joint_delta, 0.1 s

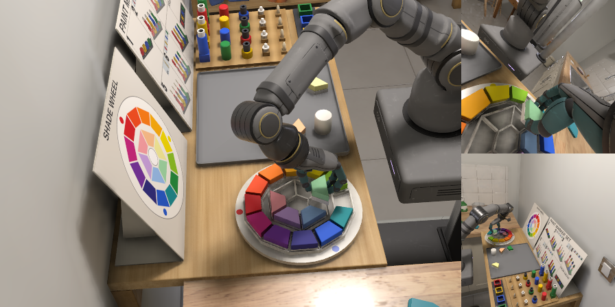R joints -7 42 41 73 0 100 -133, 358 254 72, 0 0 -100, -100 -1 0, 23, tips 13 21 104, 17 57 105, 4 58 105. Torso joints 538. Base. Camera 468 880 865, 5 -67 -74, -100 2 -8

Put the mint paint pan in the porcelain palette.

R501504498508497488497485t502518495i500488496m500493498 B500500500
